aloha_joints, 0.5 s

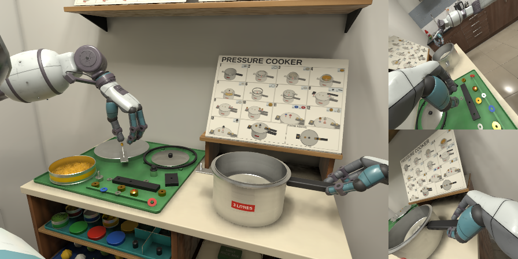R joints 98 61 -53 81 125 -59 10, 827 -321 109, -21 80 -57, 97 25 -1, 11, tips 22 37 153, 23 80 154, 9 55 78. L joints 128 67 -76 110 114 -73 -29, 659 250 167, 0 2 -100, -29 96 2, 16, tips 21 -40 153, 30 -76 154, 6 -76 155. Torso joints 289. Base. Camera 137 -352 455, 79 52 -32, 56 -83 1
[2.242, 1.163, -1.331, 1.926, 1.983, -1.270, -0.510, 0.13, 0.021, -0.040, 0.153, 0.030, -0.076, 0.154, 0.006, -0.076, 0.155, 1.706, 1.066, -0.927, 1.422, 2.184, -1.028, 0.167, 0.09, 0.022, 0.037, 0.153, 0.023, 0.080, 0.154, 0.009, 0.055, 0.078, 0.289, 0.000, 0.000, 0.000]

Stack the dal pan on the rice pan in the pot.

[2.202, 1.373, -1.309, 1.890, 2.099, -1.363, -0.763, 0.13, 0.021, -0.040, 0.153, 0.029, -0.076, 0.154, 0.006, -0.076, 0.155, 1.704, 1.065, -0.928, 1.422, 2.183, -1.025, 0.165, 0.00, 0.024, 0.066, 0.143, 0.028, 0.050, 0.142, 0.009, 0.055, 0.078, 0.289, 0.000, 0.000, 0.000]
